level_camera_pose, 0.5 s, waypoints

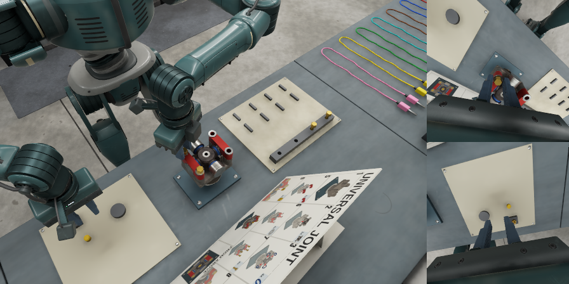R -270 599 209, 0 100 -1, -78 0 -63, 27. L -65 564 353, 2 100 0, 47 -1 88, 22. Base. Camera 716, 1 83 55, 100 -1 0
R432650302500600499422500437027 L484641338502600500547499588022 B500500500

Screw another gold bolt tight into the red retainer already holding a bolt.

L484641338502600500556499583011
